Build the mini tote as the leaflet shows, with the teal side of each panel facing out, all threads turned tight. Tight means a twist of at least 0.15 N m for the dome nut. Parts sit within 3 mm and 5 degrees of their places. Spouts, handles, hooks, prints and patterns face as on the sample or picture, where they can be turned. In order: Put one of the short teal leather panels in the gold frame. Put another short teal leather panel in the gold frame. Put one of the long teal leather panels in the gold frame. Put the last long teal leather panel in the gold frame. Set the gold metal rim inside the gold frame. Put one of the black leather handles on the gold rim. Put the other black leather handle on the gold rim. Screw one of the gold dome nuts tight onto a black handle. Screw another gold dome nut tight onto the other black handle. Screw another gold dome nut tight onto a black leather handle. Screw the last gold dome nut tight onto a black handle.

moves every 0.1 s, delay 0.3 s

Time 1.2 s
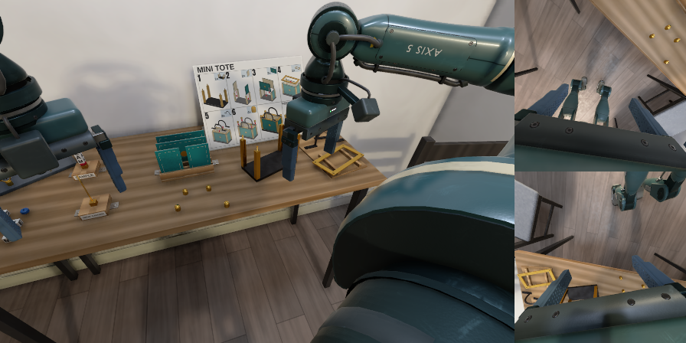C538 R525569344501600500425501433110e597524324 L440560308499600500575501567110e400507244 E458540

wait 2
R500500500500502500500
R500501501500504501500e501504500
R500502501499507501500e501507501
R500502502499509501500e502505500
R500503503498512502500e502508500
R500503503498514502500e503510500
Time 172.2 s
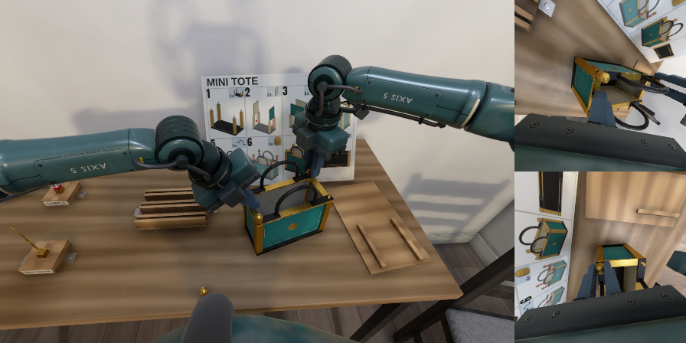C543 R531596353499600499541500409015e594540312 L500598330548586519580448531000e404546292 E491543

R500501500500521500500
hold
hold
R500500500500500500510
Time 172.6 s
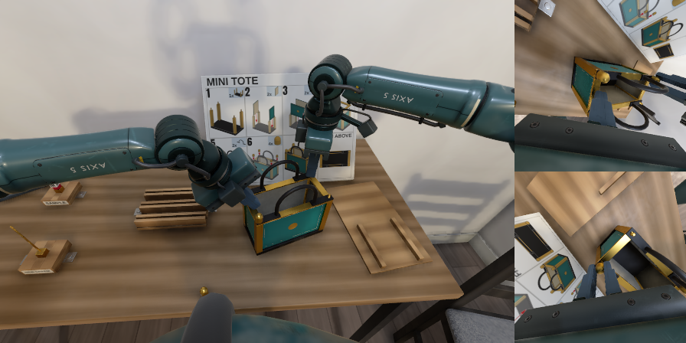C543 R531596353499600499473499404015e594540312 L500597330548586519580448531000e404546292 E491543

R500500500500500500507
hold
hold
R500500501500496500500
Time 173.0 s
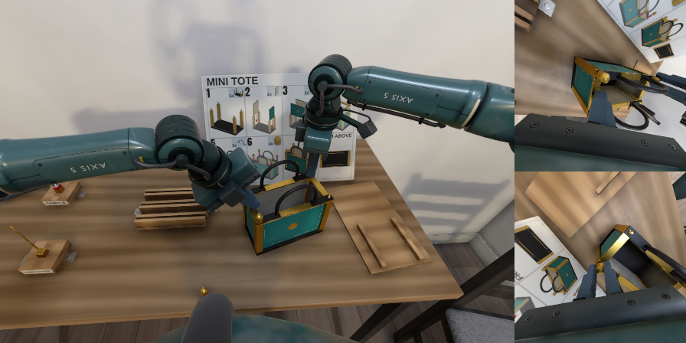C543 R531596353499600499471499404019e594540312 L500597330548586519580448531000e404546292 E491543

R500500501500477500500
R500500501500456500500
R500501501500446500500
R500501501500444500500e500498500
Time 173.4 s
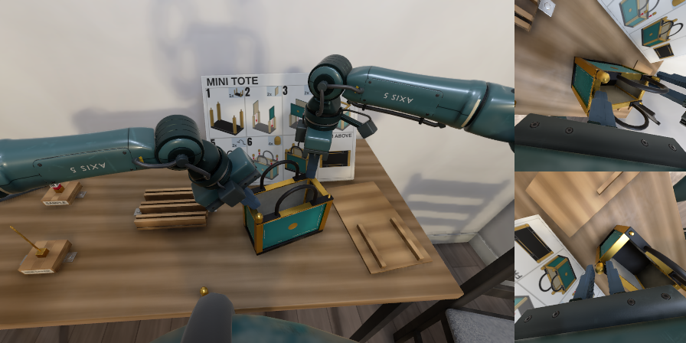C543 R531596353499600499478499403022e594540312 L500597330548586519580448531000e404546292 E491543

R500500500500444500500
R500500500501444500500
R500501500500444500500
R500501501500444500500
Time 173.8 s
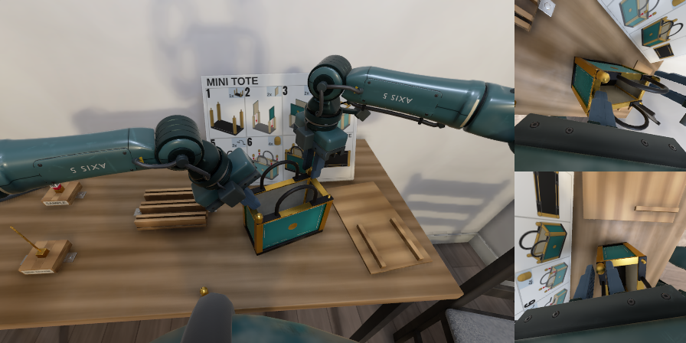C543 R531596353499600499554500416022e594540312 L500598330548586519580448531000e404546292 E491543

R500500501500445500500
R500500500500444500500
R500500500500445500500e502496499
R501500500500444500500
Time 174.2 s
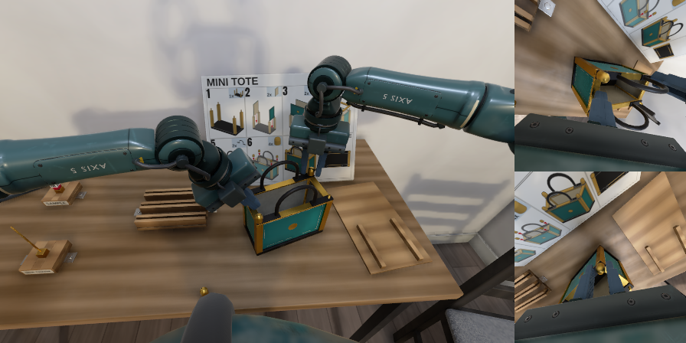C543 R531596353499600500599501483022e594540312 L500598330548586519580448531000e404546292 E491543

R500500501500444500500
R500501500500444500500
R500501500500444500500
R501501500500444500500
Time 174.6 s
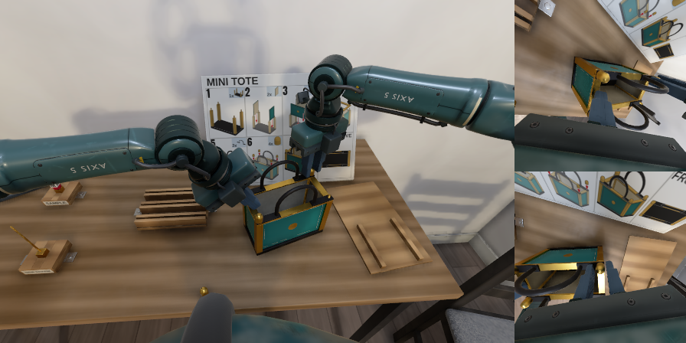C543 R531596353499600500579501562022e594539312 L500598330548586519580448531000e404546292 E491543

R500500501500444500500
R500500501500444500500
R500500501500445500500
R500500500500444500500
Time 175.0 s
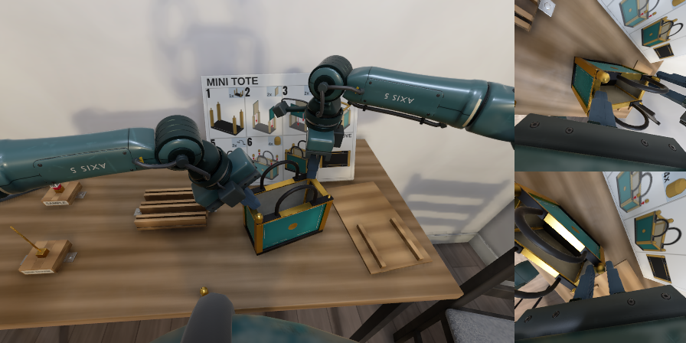C543 R531596353499600500507500600022e594539312 L500598330548586519580448531000e404546292 E491543

R500500500500444500500e499495501
R500501500500444500500
R500501501500444499500
R500500501500445499500
